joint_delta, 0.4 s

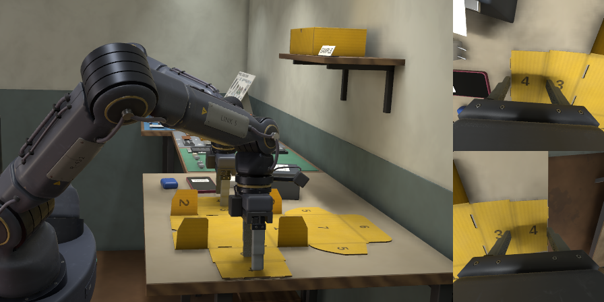R joints 22 37 44 95 -52 75 40, 484 -209 23, 0 -11 -99, 0 -99 11, 76. L joints 23 37 43 95 -52 75 39, 485 212 22, 0 11 -99, 0 -99 -11, 76. Torso joints 389. Base. Camera 287 -1143 404, 15 97 -19, 99 -14 3

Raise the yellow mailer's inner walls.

R585501537503547452434500 L589499543506544449436500 B500500500
